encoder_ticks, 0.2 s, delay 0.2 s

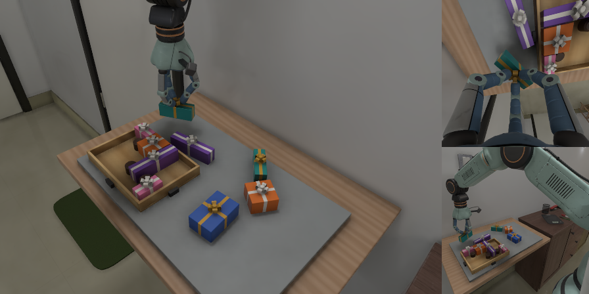R joints -30 44 70 -5 59 -114, 529 308 119, 0 0 -100, -83 55 0, 16, tips 0 -17 146, 13 8 146, -14 8 146. Torso joints 281. Base. Camera 222 -293 528, 46 61 -64, 81 -58 2
1709,2553,2839,1997,2724,746,16,0,-17,146,13,8,146,-14,8,146,281,0,0,2048

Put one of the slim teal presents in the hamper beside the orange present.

1684,2397,3107,1993,2619,959,1,0,-2,138,-5,-3,134,5,-3,134,281,0,0,2048
